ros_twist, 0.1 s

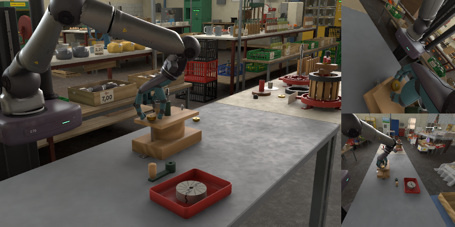R 426 223 129, 0 1 -100, -87 -49 0, 38, tips 15 20 124, 23 73 126, 7 73 125, -10 40 66, -22 39 60. Base. Camera 1155 -554 446, -62 74 -28, 77 64 -1

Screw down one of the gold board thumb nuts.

twist: {linear: {x: 0.000, y: 0.000, z: 0.000}, angular: {x: 0.00, y: 0.00, z: 0.00}}
gripper: {position: 0.039}
thumb: {thumb_x: 0.000, thumb_y: 0.000, thumb_z: 0.000}
index: {index_x: 0.000, index_y: 0.000, index_z: 0.000}
middle: {middle_x: 0.000, middle_y: 0.000, middle_z: 0.000}
ring: {ring_x: 0.000, ring_y: 0.000, ring_z: 0.000}
little: {little_x: 0.000, little_y: 0.000, little_z: 0.000}
cmd_vel: {linear: {x: 0.000, y: 0.000}, angular: {z: 0.00}}
